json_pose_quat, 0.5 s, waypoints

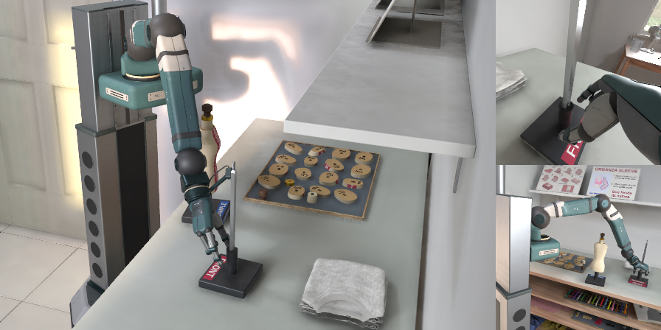R 710 -301 73, 47 23 -85, 48 -88 2, 43, tips 15 7 125, 15 87 126, 6 43 74. Base. Camera 1542 -1178 861, -60 68 -42, 74 67 3
{"arm": {"position": [0.710, -0.301, 0.073], "rotation": [0.055, -0.932, -0.240, -0.265], "gripper": 0.043, "thumb": [0.015, 0.007, 0.125], "index": [0.015, 0.087, 0.126], "middle": [0.006, 0.043, 0.074]}, "base": [0.000, 0.000, 0.000]}

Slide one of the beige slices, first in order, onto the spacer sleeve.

{"arm": {"position": [0.679, -0.268, 0.118], "rotation": [0.058, -0.930, -0.248, -0.264], "gripper": 0.047, "thumb": [0.015, 0.004, 0.125], "index": [0.015, 0.089, 0.126], "middle": [0.006, 0.044, 0.074]}}
